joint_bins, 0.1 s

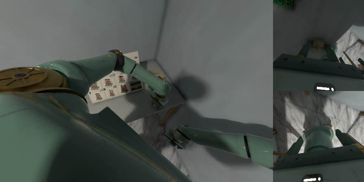R joints 78 8 -136 94 -133 53 -90, 322 -70 709, 0 0 -100, 0 -100 0, 110. L joints 74 26 -107 86 91 -74 79, 446 133 779, 0 0 -100, -15 -99 0, 51. Torso joints 363. Base. Head 40 54. Camera 113 47 1389, 44 37 -81, 64 -77 0

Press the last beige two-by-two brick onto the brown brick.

128 128 128 128 128 128 128 255 128 128 128 127 128 128 128 26 128 128 128 128 128 128
